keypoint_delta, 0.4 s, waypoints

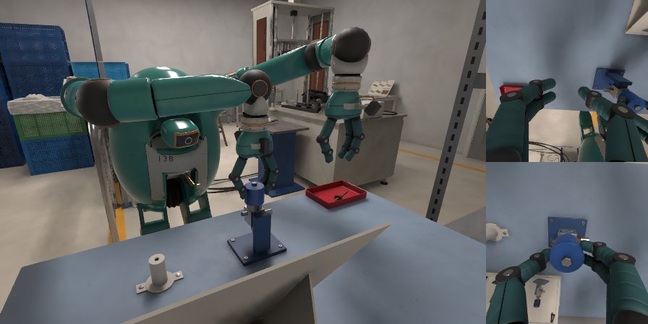R 23 265 559, 0 100 0, 84 0 54, 40, tips 0 -30 145, 12 27 146, -12 27 146. L 221 187 579, -1 100 0, -89 0 -46, 34, tips 0 26 145, 12 -25 146, -12 -25 147. Base. Camera 424, 0 33 94, 100 1 0

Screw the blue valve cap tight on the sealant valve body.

R500500500520500472481500529t500496500i500504500m500504500 L500500500504500502496500498t500500500i500501500m500500500
